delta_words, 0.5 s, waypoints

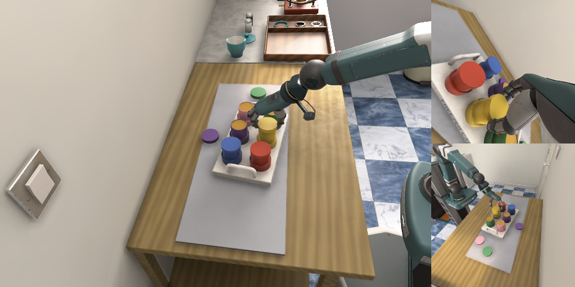R 98 684 728, 3 97 24, -99 0 13, 54, tips 16 12 125, 22 81 125, 4 81 125. Base. Camera 806, -7 72 69, 100 10 0

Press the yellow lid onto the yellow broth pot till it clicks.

R down 17 tipaway 0 close 15t503540489i499475495m501484497 B500500500
